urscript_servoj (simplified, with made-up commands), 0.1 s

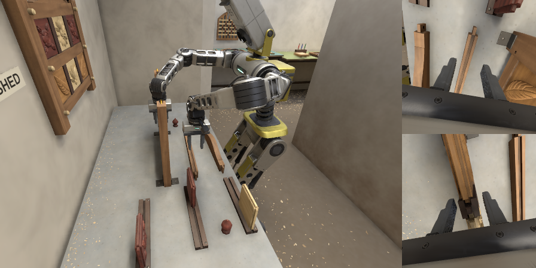R joints 94 10 -108 72 94 -83 -29, 500 -63 172, -1 -18 -98, -100 0 1, 46. L joints 107 47 -125 122 88 -65 -18, 361 186 163, 0 0 -100, 100 0 0, 43. Torso joints 387. Base. Camera 509 929 695, -19 -83 -53, -98 21 3
right: servoj([1.6329, 0.1790, -1.8928, 1.2618, 1.6431, -1.4561, -0.5005])
right: rq_move(148)
left: servoj([1.8697, 0.8161, -2.1784, 2.1258, 1.5424, -1.1357, -0.3211])
left: rq_move(155)
set_torso([0.387])
set_base([0.000, 0.000, 0.0000])

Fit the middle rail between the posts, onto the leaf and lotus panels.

right: servoj([1.6522, 0.1852, -1.8834, 1.2734, 1.6529, -1.4714, -0.4997])
left: servoj([1.7751, 0.6686, -2.1882, 2.0581, 1.4808, -1.0637, -0.2237])
